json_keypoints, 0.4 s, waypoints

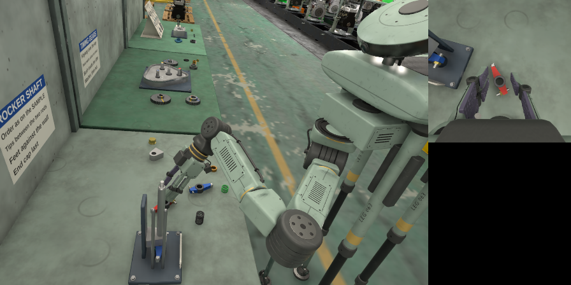R 700 -99 75, 57 4 -82, 7 -100 0, 45. Base. Camera 833 528 689, -33 -77 -55, -94 31 13
{"arm": {"points": [631.2, -104.1, 172.9, 697.9, -67.0, 74.8, 702.4, -131.4, 74.7]}, "base": [0.0, 0.0, 0.000]}

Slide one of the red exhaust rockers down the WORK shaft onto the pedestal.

{"arm": {"points": [632.0, -105.0, 127.9, 698.3, -67.4, 29.8, 703.2, -131.7, 29.7]}}
